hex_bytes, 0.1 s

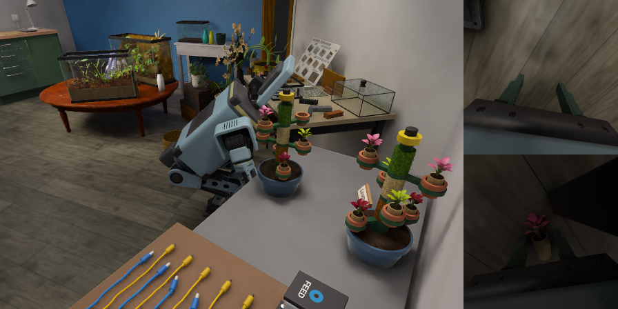R 342 1352 1141, 11 98 17, 72 -19 67, 47. L 32 1208 1776, 1 100 0, 3 0 100, 64. Base. Camera 1373, -1 50 86, 100 2 0

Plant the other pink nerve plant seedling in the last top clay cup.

800800800800800800B738008008008008008006BB800800800
